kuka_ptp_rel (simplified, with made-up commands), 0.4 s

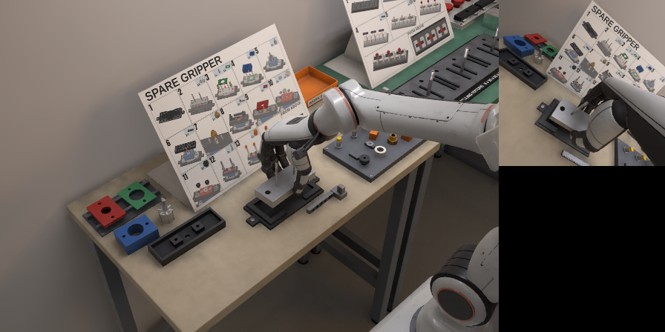R joints -5 -21 129 -11 40 -8, 503 60 70, 1 1 -100, 100 6 1, 52, tips 20 29 177, 29 102 178, 5 103 178, -18 102 173, -39 100 155. Torso joints 345. Base. Camera -168 690 942, 58 -46 -67, -65 -76 -4

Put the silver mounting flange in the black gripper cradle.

PTP_REL {A1 0.47, A2 0.94, A3 2.29, A4 1.41, A5 -3.79, A6 0.39}
GRIP(37.1)
